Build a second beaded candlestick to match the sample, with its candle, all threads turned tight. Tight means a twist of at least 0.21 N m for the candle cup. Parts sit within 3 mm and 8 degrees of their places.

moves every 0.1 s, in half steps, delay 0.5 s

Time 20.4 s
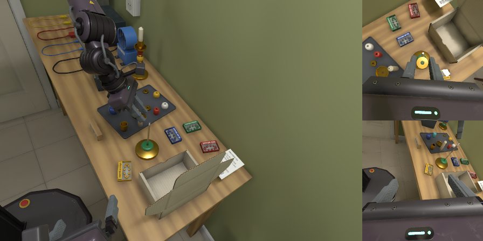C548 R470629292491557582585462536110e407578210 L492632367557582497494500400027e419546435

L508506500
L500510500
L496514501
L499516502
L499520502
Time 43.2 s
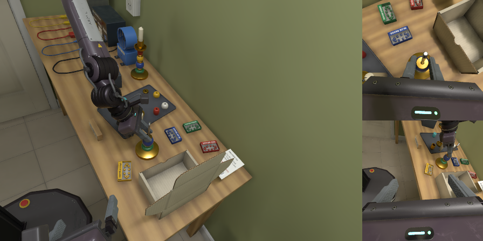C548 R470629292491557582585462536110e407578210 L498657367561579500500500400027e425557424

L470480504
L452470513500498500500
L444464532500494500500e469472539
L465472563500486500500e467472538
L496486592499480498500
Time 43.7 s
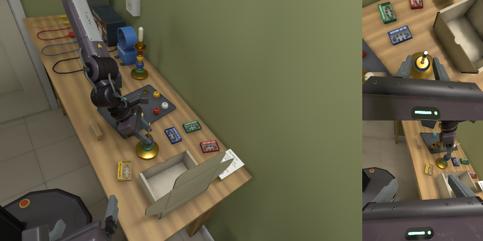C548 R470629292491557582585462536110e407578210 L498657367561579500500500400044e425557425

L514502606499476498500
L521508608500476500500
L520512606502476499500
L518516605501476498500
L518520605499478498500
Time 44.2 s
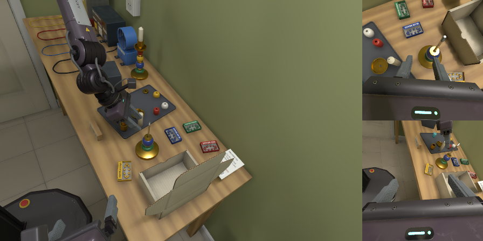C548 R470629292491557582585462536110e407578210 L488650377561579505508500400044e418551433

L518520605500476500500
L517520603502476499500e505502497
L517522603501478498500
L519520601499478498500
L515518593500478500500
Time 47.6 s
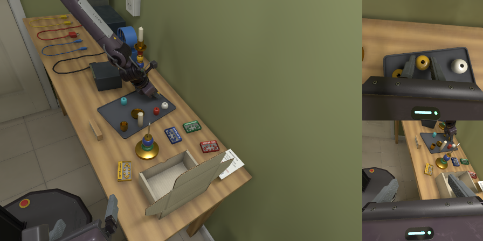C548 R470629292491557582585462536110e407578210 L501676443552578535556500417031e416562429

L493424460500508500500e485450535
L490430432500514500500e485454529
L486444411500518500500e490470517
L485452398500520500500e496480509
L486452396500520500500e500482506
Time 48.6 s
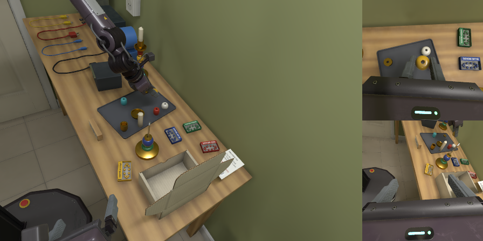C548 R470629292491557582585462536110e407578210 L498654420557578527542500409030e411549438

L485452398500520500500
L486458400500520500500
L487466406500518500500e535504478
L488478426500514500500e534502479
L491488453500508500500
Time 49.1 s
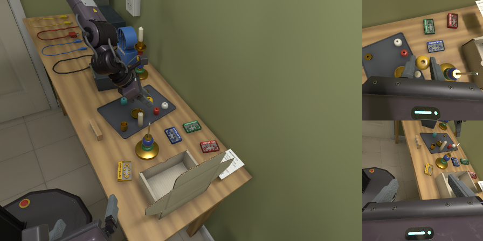C548 R470629292491557582585462536110e407578210 L494640392561578515524500403030e412546439

L494494479
L497498495
hold
hold
hold
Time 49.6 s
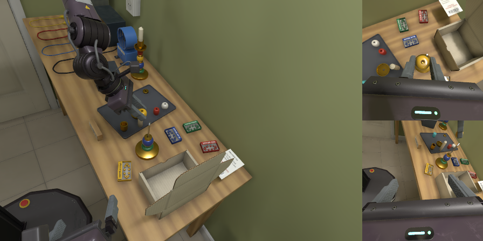C548 R470629292491557582585462536110e407578210 L491631368563578505508500400030e420546434

hold
L515500502
L532504504
L532504504
L524502504499502498500
L511504501
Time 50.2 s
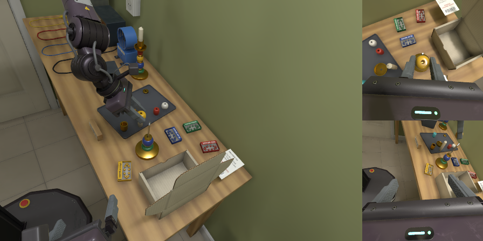C548 R470629292491557582585462536110e407578210 L491631366562578505508500400030e421547433

L500510500
L496514501
L499516502
L499520502
L498524501
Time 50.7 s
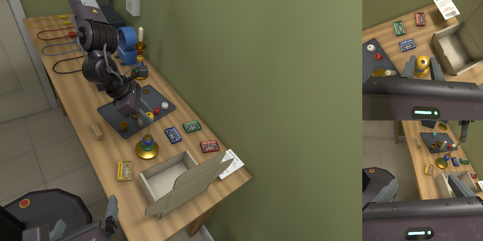C548 R470629292491557582585462536110e407578210 L498632367563578505507500400030e423547431

L496532501
L496542501
L498550501
L496554501
L496546501
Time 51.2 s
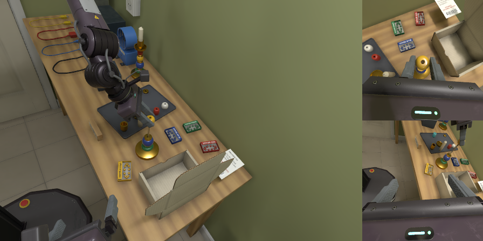C548 R470629292491557582585462536110e407578210 L499637367563578504507500400030e424549430

L498534501
L498522501
L496512501
L496504501
hold
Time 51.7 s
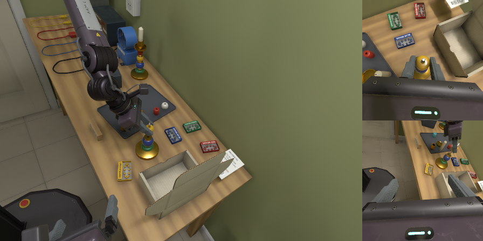C548 R470629292491557582585462536110e407578210 L498649367563578504507500400030e426553426

hold
L498500501500500500510
hold
hold
hold
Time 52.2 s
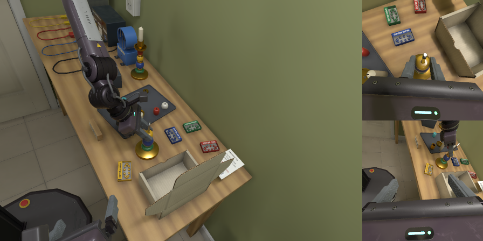C548 R470629292491557582585462536110e407578210 L498655367563577504507500400030e426556424

hold
hold
L492490500
L480478501
L469468517500502500500
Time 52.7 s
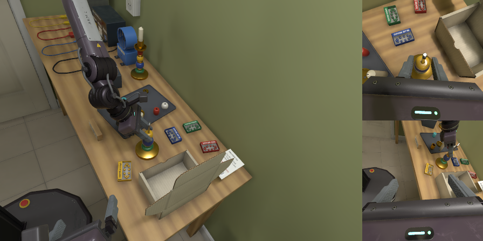C548 R470629292491557582585462536110e407578210 L498655367563577504507500400041e426556424

L461462541500506500500
L465472570500512500500
L479492593500518500500e451454550
L491508604498520501500
L496512607498520501500e440482537
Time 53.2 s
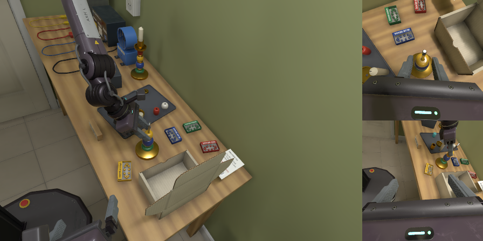C548 R470629291491557582585462536110e407578210 L496652367563578504507500400040e426555425

L496512607500520500500e442490530
L493512605500520500500e450488524
L495510603500520500500e457494518
L493510605500518500500e464500512
L493512605500518500500e479500506
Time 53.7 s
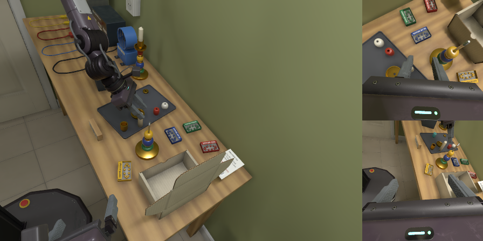C548 R470629292491557582585462536110e407578210 L490649389562578495492500400040e413544439

L493512605500520500500e496498501
L495510603500520500500
L494510599500518500500
L493508583500516500500
L495506557500512500500
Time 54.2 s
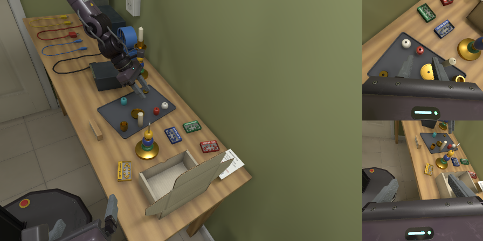C548 R470628292491557582585462536110e407578210 L489653419560578484474500403040e399542445

L498502532500506500500
L499498511
L498498499502500499500
hold
hold
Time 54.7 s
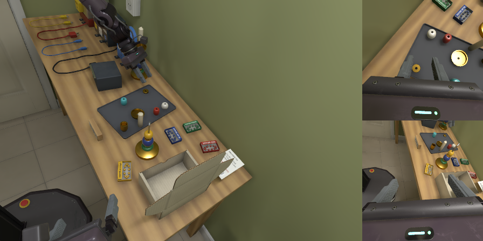C548 R470629292491557582585462536110e407578210 L488656445557578473458499409040e400543445

hold
L499498498
hold
L499496496
hold
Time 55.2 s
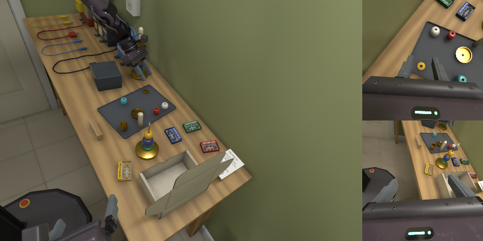C548 R470629292491557582585462536110e407578210 L488656448556578473456500410040e401544444

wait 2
L499514498
L499530498
L498550499
L498564501
L498564499
L498554499
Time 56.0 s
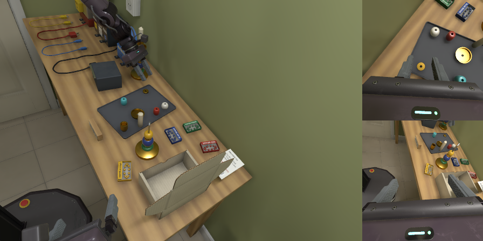C548 R470629292491557582585462536110e407578210 L488656447556578473456500410040e401544444

L498538499
L498524499
hold
L498502499
hold
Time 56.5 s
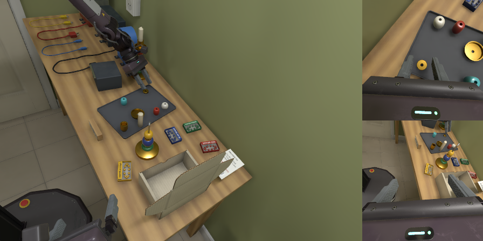C548 R470629292491557582585462536110e407578210 L488670447556578472456500410040e406556437

hold
L498496499500500500481
hold
hold
hold
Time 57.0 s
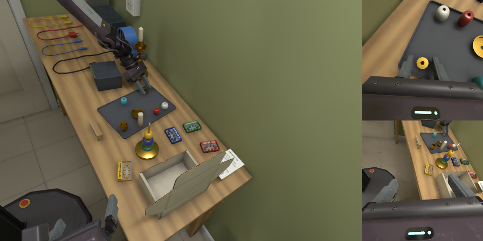C548 R470629292491557582585462536110e407578210 L488677448556578473456500410040e408564433

hold
hold
L499496498
L498482499
L497464497
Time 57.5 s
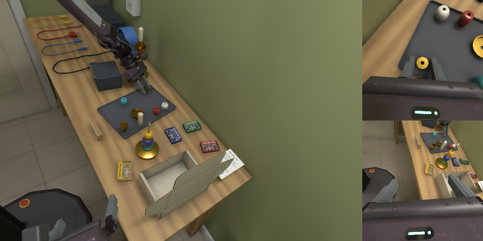C548 R470629292491557582585462536110e407578210 L488677447556578473456500410028e408563433

L498442484500498500500
L499428465500496500500
L500434440500494500500
L502446415498492501500
L504454401498490501500e489466513
L504456401500490500500e498470509
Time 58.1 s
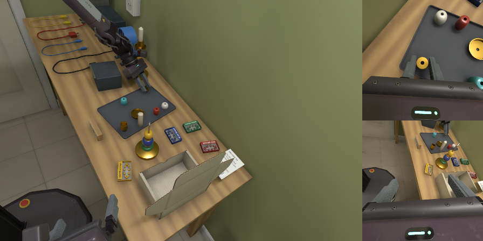C548 R470629292491557582585462536110e407578210 L488672447556578473457500410027e407559436

L505456403500490500500e495484505
L504456406500490500500e499490502
L501456404500490500500e506490500
L503456404499490498500e515496496
L505456403500490500500e525500491
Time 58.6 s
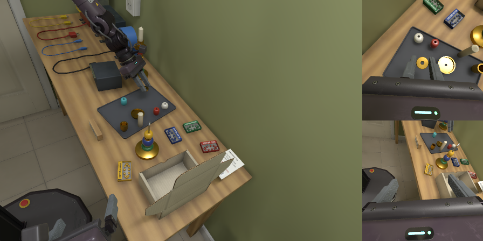C548 R470629292491557582585462536110e407578210 L489656427558578477464500407027e400544445

L505458403500490500500e532500489
L504456406500490500500e540500485
L504458406498490501500
L502462408498490501500
L502470415500490500500
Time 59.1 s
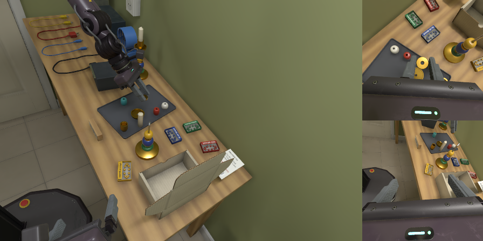C548 R470628292491557582585462536110e407578210 L490644401560578484474500404027e400540445

L501482434
L499492457500496500500
L499496480
hold
L497498503
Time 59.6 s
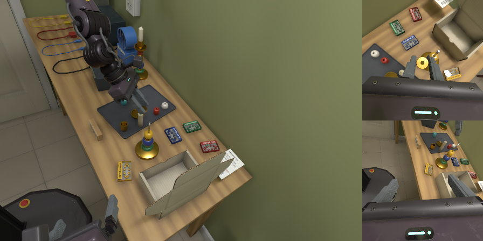C548 R470629292491557582585462536110e407578210 L492633375561578489483500401027e410540441

hold
hold
hold
hold
hold
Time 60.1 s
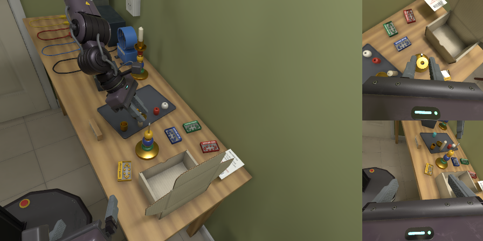C548 R470629292491557582585462536110e407578210 L492632367561578491486500401027e417543437

L497500503
hold
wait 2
L514500498
L528502497
L528504497
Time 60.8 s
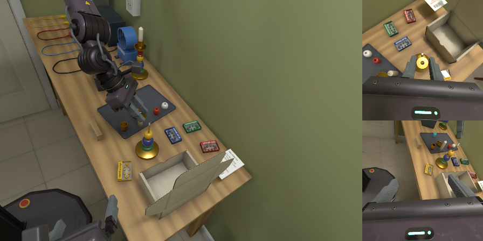C548 R470629292491557582585462536110e407578210 L492632367561578491486500401027e417543437

L522502496
L510504497
L500510500
L496514501
L497516503
